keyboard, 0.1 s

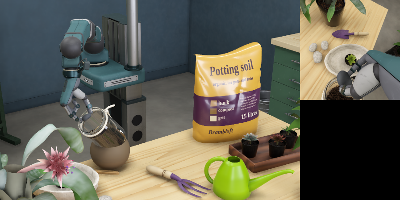R -231 672 1454, 56 83 2, -74 52 -43, 17, tips 15 25 124, 15 68 125, 7 45 63. Camera 1826, 0 39 92, 100 0 0

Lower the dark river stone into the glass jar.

> d2 f5 w2 i1 x15
